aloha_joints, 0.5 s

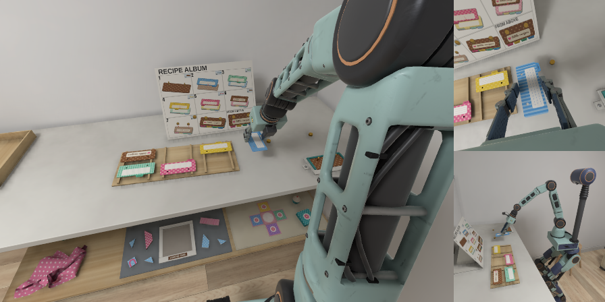R joints 14 15 8 115 12 20 -22, 584 -41 106, 51 5 -86, 8 -100 -1, 55. Torso joints 236. Base. Camera 3 126 579, 73 -7 -68, -10 -99 0
[0.250, 0.269, 0.139, 2.013, 0.213, 0.348, -0.383, 0.40, 0.236, 0.000, 0.000, 0.000]

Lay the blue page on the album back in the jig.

[-0.304, 0.302, -0.525, 2.049, -0.232, 0.323, 0.635, 0.36, 0.237, 0.000, 0.000, 0.000]
